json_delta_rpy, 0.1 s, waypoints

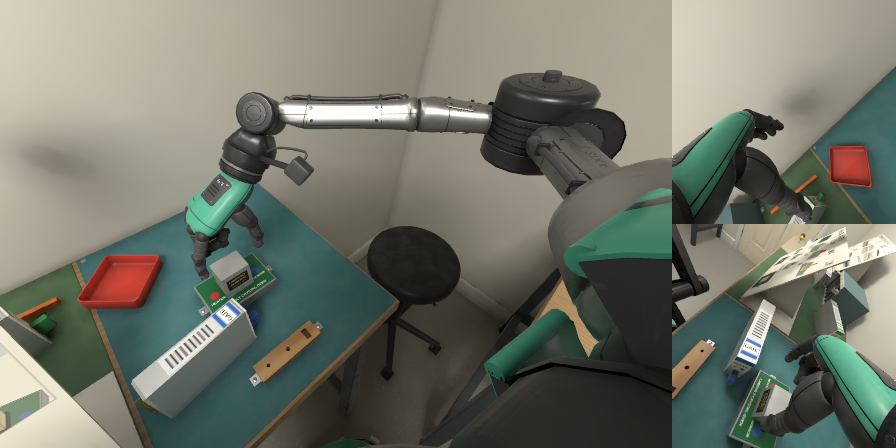R 427 -63 151, -1 -1 -100, -19 98 0, 54, tips 15 -1 124, 15 94 126, 7 43 74, -10 40 65, -21 39 58. L 560 172 334, 0 0 -100, -100 0 0, 96, tips 15 12 123, 21 -106 124, 4 -106 125, -13 -107 122, -28 -104 102. Base. Camera 95 -43 527, 59 -38 -71, -52 -85 3

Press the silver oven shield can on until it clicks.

{"right": {"position": {"x": -23.7, "y": -5.2, "z": 25.2}, "rotation": {"roll": -0.1, "pitch": 0.1, "yaw": 0.0}, "grip": 0.56, "thumb": {"thumb_x": 0.0, "thumb_y": 0.1, "thumb_z": 0.0}, "index": {"index_x": 0.2, "index_y": 0.8, "index_z": -0.1}, "middle": {"middle_x": 0.0, "middle_y": 0.3, "middle_z": -0.3}, "ring": {"ring_x": -0.1, "ring_y": -0.1, "ring_z": -0.2}, "little": {"little_x": 0.0, "little_y": 0.0, "little_z": 1.0}}, "left": {"position": {"x": -0.1, "y": -0.1, "z": 0.1}}, "base": {"forward": 0.1, "left": -0.4, "turn_left": 0.0}}
